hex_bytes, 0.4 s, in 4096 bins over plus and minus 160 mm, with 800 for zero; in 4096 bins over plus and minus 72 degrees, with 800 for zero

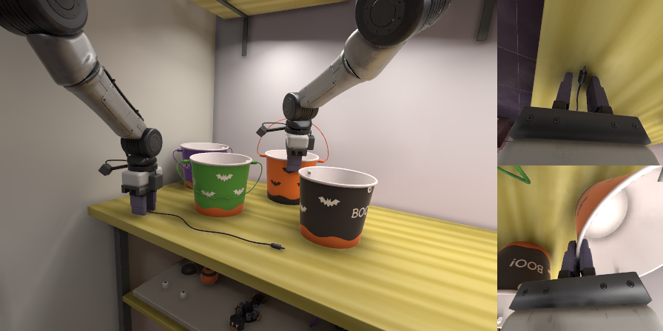R 139 149 740, 2 98 20, 8 -20 98, 5. L -260 263 644, 0 100 0, 28 0 96, 27. Base. Camera 275, 1 21 98, 100 -6 0

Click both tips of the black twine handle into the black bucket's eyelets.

8027F97F4800800800B85800800800800800800B70800800800
